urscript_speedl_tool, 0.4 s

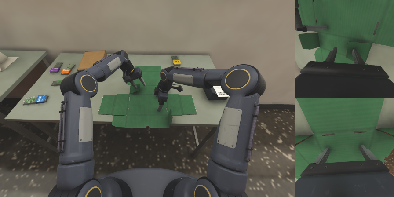R 65 626 493, -17 98 0, 0 0 -100, 100. L -51 591 607, 43 91 0, -91 43 0, 50. Base. Head 0 50. Camera 1442, 0 77 64, 100 0 0

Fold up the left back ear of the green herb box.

speedl(in_tool([0.000, 0.000, 0.000, 0.00, 0.00, 0.00]), a=5) # right
rq_move(23) # right
speedl(in_tool([0.000, 0.001, 0.028, 0.00, 0.00, 0.00]), a=5) # left
rq_move(138) # left
set_base([0.000, 0.000, 0.000])
set_head([0.00, 0.00])
